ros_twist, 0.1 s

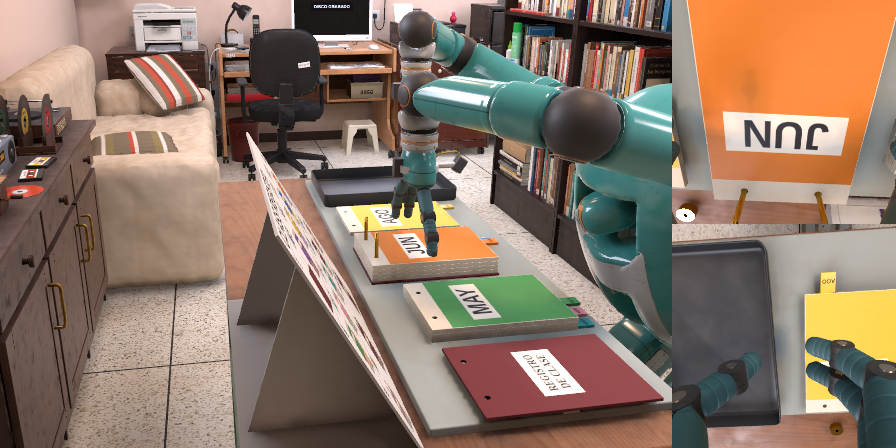R 392 -311 139, 0 0 -100, 10 99 0, 36, tips 0 -27 145, 12 26 147, -12 26 147. L 497 -28 64, 0 0 -100, 10 99 0, 126, tips 0 92 134, 12 -90 136, -12 -90 136. Base. Camera 932 1011 488, -26 -90 -34, -96 27 0

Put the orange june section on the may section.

right_twist: {linear: {x: 0.000, y: 0.000, z: 0.000}, angular: {x: 0.00, y: 0.00, z: 0.00}}
right_gripper: {position: 0.035}
right_thumb: {thumb_x: 0.000, thumb_y: 0.000, thumb_z: 0.000}
right_index: {index_x: 0.000, index_y: 0.000, index_z: 0.000}
right_middle: {middle_x: 0.000, middle_y: 0.000, middle_z: 0.000}
left_twist: {linear: {x: -0.003, y: 0.003, z: -0.025}, angular: {x: 0.00, y: 0.00, z: 0.00}}
left_gripper: {position: 0.126}
left_thumb: {thumb_x: 0.000, thumb_y: 0.000, thumb_z: 0.000}
left_index: {index_x: 0.000, index_y: 0.000, index_z: 0.000}
left_middle: {middle_x: 0.000, middle_y: 0.000, middle_z: 0.000}
cmd_vel: {linear: {x: 0.000, y: 0.000}, angular: {z: 0.00}}
